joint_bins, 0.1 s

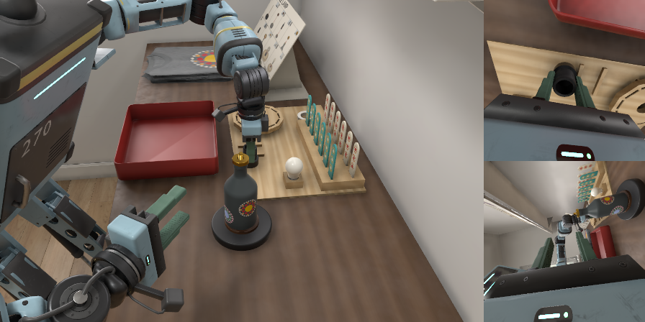R joints 85 78 -76 123 4 30 -23, 440 -177 254, 28 96 -1, 0 -1 -100, 44. L joints 119 51 -114 108 85 -68 -108, 471 266 43, 0 -1 -100, -24 97 -1, 37. Torso joints 401. Base. Camera 633 -608 695, -16 78 -61, 98 20 -1

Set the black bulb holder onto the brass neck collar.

128 128 128 128 128 128 128 102 128 128 128 128 128 128 128 71 128 128 128 128
